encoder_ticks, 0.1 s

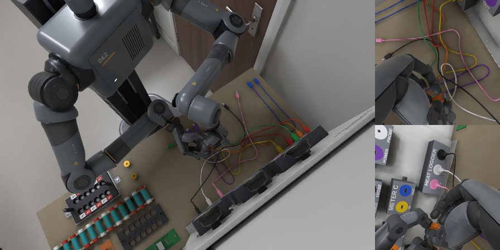R joints 24 45 -77 123 -39 -88 -144, 492 -74 135, 91 40 2, 35 -75 -56, 17, tips 17 30 123, 25 64 124, 6 64 124, -13 40 66. L joints 60 29 -60 110 60 -102 163, 502 -70 136, 0 -59 -81, -23 -79 57, 2, tips 17 -32 108, 25 -56 109, 6 -45 63, -14 -43 56. Torso joints 661. Base. Camera 587 -229 911, -25 23 -94, 82 56 -8
2323,2562,1173,3451,1604,1047,411,17,17,30,123,25,64,124,6,64,124,-13,40,66,2734,2375,1363,3302,2736,889,3900,2,17,-32,108,25,-56,109,6,-45,63,-14,-43,56,661,0,0,2048

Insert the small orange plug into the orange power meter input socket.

2324,2562,1174,3449,1605,1048,412,11,17,32,123,25,60,124,6,60,124,-13,40,66,2734,2375,1363,3302,2736,889,3900,0,18,-37,106,24,-50,105,6,-45,63,-13,-42,56,661,0,0,2048
